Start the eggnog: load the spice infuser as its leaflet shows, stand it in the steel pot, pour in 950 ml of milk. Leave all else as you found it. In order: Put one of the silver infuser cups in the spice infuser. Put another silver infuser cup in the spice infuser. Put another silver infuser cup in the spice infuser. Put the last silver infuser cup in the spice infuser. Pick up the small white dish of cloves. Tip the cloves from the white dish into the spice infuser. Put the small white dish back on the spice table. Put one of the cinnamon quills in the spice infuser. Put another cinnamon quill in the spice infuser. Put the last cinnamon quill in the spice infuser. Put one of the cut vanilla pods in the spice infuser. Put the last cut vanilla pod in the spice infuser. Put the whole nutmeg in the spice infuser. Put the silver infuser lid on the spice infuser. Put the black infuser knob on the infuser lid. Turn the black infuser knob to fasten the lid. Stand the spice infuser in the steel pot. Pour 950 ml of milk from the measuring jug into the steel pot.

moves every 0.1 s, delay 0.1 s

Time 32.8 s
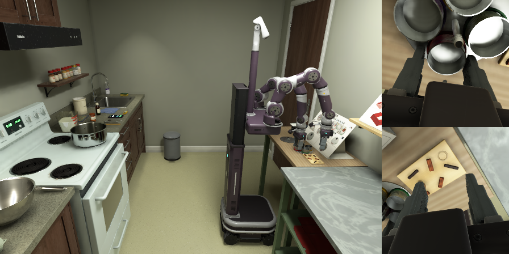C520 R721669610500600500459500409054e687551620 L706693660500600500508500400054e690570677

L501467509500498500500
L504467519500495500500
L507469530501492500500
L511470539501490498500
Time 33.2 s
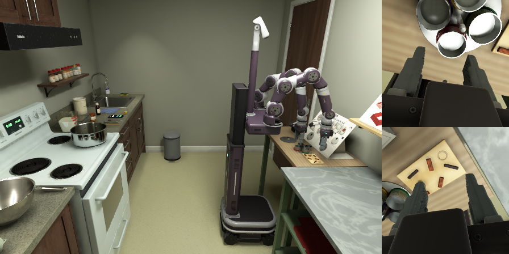C520 R721669610500600500459500409054e687551620 L707679664501600499511499401054e687558684

L514471544501489497465
L517475547502489496500
L519478548503489494500
L521482549503488492500
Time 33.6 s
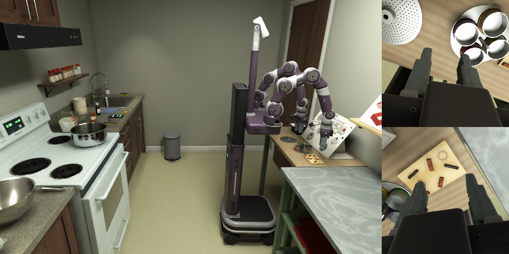C520 R721669611500600500459500409054e687551620 L713667682505600500527499404022e685547699

L523486551503488491500
L524490551502489490500
L525492550502490489500
L526494551501491489500
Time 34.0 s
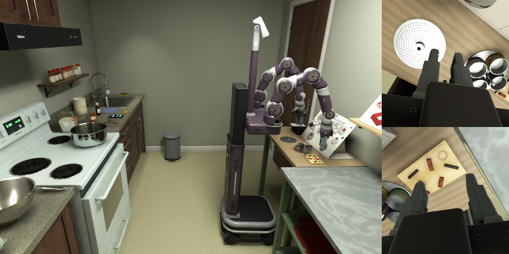C520 R721669611500600500459500409054e687551620 L724661704517598504543496410019e683543712

L525495551500491490500
L524496551499493492500
L524498550499495492500
L525499550499497491500
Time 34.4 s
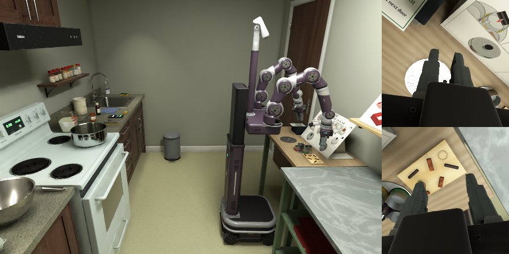C520 R721669611500600500459500409054e687551620 L735660726530595505552488416019e684544725

L526499550500500490500
L529500550502502489500
L531502548503505488500
L533503545503508487500
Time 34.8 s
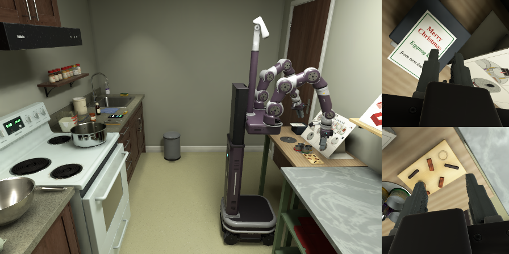C520 R721669611500600500459500409054e687551620 L747661747543590504551480416019e688549737

L537504542504511487500
L538507537504514489500
L538511532503516492500
L535516524503517494500
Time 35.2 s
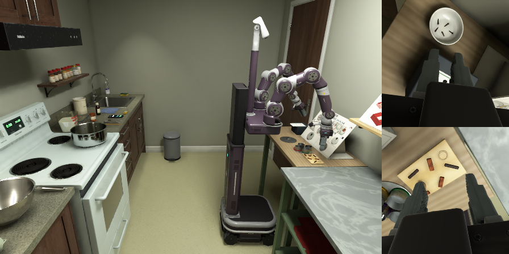C520 R721669611500600500459500409054e687551620 L763664765558581499532476408019e695558750

L530520516502518495500
L526522509502518497500
L522524505502518499500
L519525501502518501500
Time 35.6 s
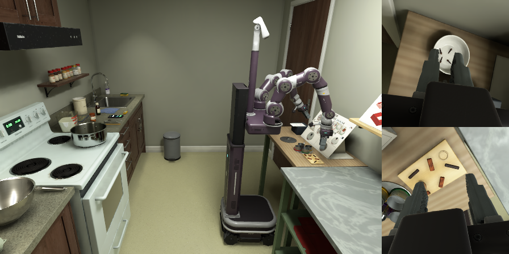C520 R722669611500600500459500409054e687551620 L777672772561578484504477403019e705572761

L515523498502517502500
L508514498502510502500
L501504499501503500500
hold
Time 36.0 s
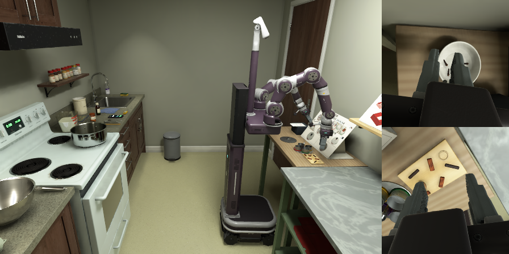C520 R722669611500600500459500409054e687551620 L784682772553580473482480404019e710586765

R498499499
L499499499500500500500
hold
L499505500
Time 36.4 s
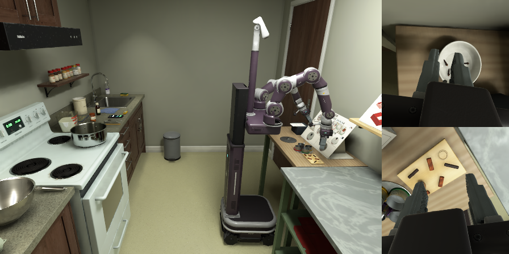C520 R721669611500600500459500409054e687551620 L784682772554580473482480404019e710586765

L498514501
L498520500
L498520498
L498516497
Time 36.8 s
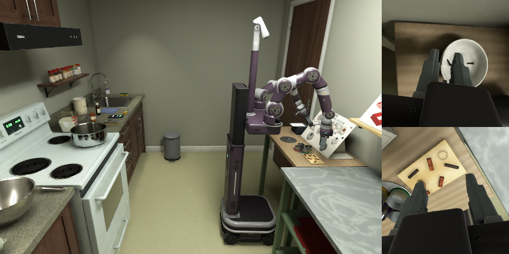C520 R721669611500600500459500409054e687551620 L784688772553580473482480404019e711591765

L498509498
L498504498
hold
hold
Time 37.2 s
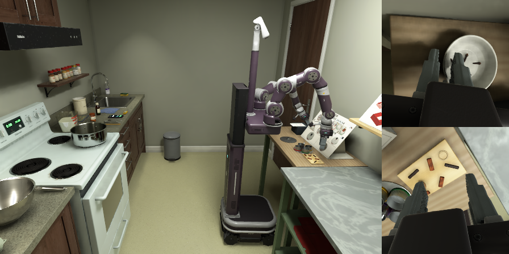C520 R721669611500600500459500409054e687551620 L783693772553580473482480404019e712595765

L499499499500500500481
hold
hold
L499499500
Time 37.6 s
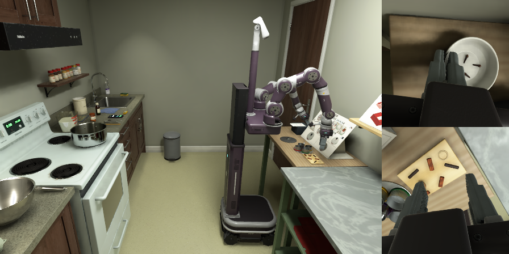C520 R721669611500600500459500409054e687551620 L783693772553580473482480404006e712595765

L499497500
L499486500
L499472499500501500500
L499461498501508500500
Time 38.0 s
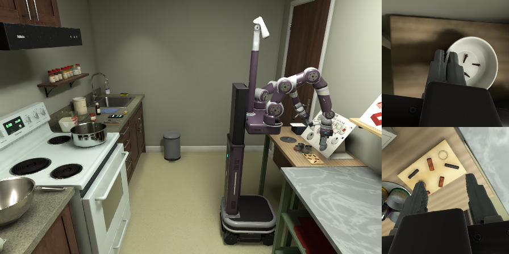C520 R722669611500600500459500409054e687551620 L783691772554580473482480404006e711592765

L497457497501516501500
L491459497501519501500
L486463498501519501500
L481468496502519501500
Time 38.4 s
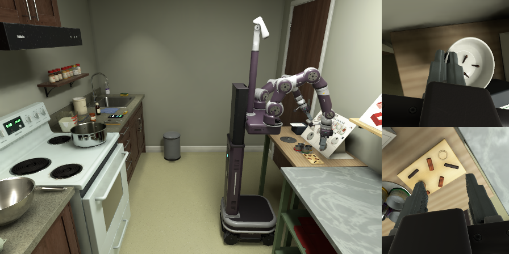C520 R721669611500600500459500409054e687551620 L782674771547581465464482409005e709581765

L476472495502519501500
L473476494503520501500
L471479493503520501500
L471482490503519501500
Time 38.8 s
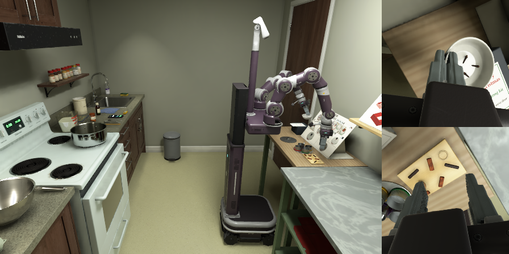C520 R721669611500600500459500409054e687551620 L772662769535583456439485422005e704572765

L470485488503519500500
L470490485503520500500
L471493483504520500500
L472496481504519500500
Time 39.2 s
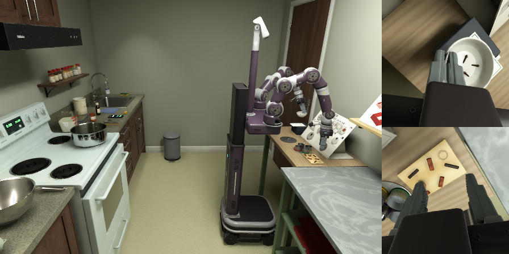C520 R721669611500600500459500409054e687551620 L759656764522585452419488442005e700564763

L473499480504519499500
L473501480504519499500
L475500480504519499500
L476500480504519498500
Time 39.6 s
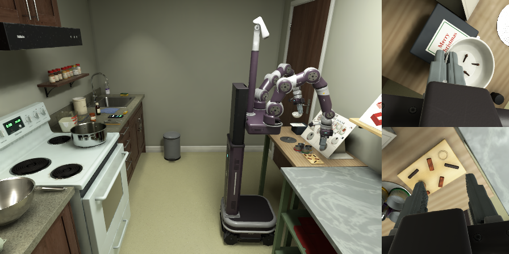C520 R721669611500600500459500409054e687551620 L748656756510588454406493467005e698558758

L477501479504519498500
L477501478504519498500
L479499479503519497500
L480499479503519496500
